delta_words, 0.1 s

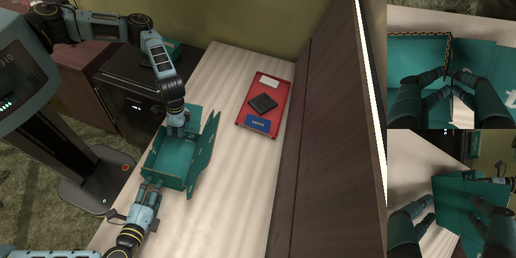R -97 610 159, 22 42 88, 11 -91 41, 60, tips 19 -38 131, 19 37 131, -19 37 131, -19 -38 131. L -26 626 382, 9 99 -8, 27 6 96, 0, tips 18 -2 125, 19 -15 128, -19 -7 126, -19 7 126. Base. Camera 1534, 4 84 54, 100 -4 0

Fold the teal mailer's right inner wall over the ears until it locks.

R right 5 up 10 away 18 tipnear 6 tipleft 1 open 1t500500500i500501500m500501500r500500500 L left 1 down 10 near 4 tipaway 0t501491494i500518493m500512494r500488494 B500500500
